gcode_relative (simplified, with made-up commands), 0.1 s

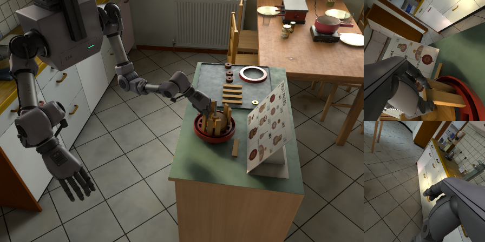R 592 -425 1182, 0 0 -100, 100 0 0, 96, tips 15 -12 123, 26 105 124, 5 106 125, -16 106 122, -40 102 103. L 588 282 959, 15 35 -92, -99 13 -11, 12, tips 15 -27 125, 22 -63 126, 5 -44 66, -12 -42 59, -27 -39 53. Base. Camera 1206 -638 1929, -47 57 -67, 78 62 -3

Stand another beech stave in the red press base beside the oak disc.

T2 G91 G1 X-0.6 Y-1.4 Z-1.8 A0.0 B0.0 C0.0 S0.0
